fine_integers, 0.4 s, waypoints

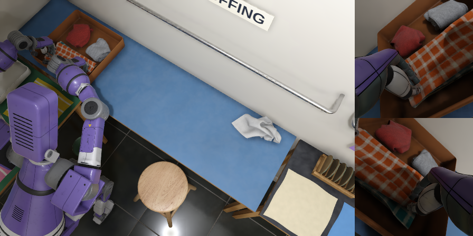R 570 225 819, -11 0 -99, 99 3 -11, 3, tips 15 38 125, 21 56 126, 4 56 125, -12 56 122. L 584 420 819, -11 1 -99, -99 9 11, 4, tips 15 -36 124, 21 -55 125, 4 -55 125, -12 -56 122. Base. Camera 156 -570 2126, 31 16 -93, 49 -87 1
56982,22528,81943,-21336,-22029,1185,270,1486,3803,12472,2117,5578,12569,404,5568,12545,-1242,5642,12180,58352,42004,81884,20695,-22674,-1237,368,1504,-3648,12433,2074,-5543,12533,410,-5489,12523,-1246,-5640,12162,0,0,0

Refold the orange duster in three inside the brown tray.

56600,22494,81972,-21338,-22018,1194,0,1482,4677,12412,2130,4723,12430,395,4736,12503,-1246,4753,12189,58048,41965,81875,20682,-22679,-1232,0,1505,-4359,12451,2081,-4707,12483,409,-4702,12547,-1250,-4850,12171,-12,-8,0
